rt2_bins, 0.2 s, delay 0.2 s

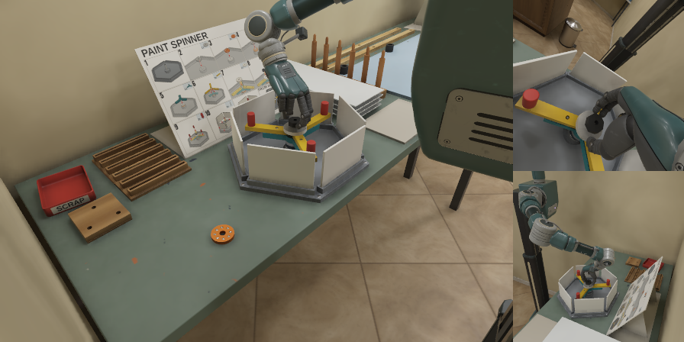R 445 -302 102, 0 0 -100, -92 38 0, 42, tips 13 19 124, 24 75 125, 7 76 125, -10 41 58, -22 41 52. Base. Camera 59 377 529, 48 -64 -60, -82 -57 -5

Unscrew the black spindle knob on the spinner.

0 128 128 128 129 128 50 144 128 128 128 128 128 128 128 127 128 128 128 129 128 127 129 128 128 128
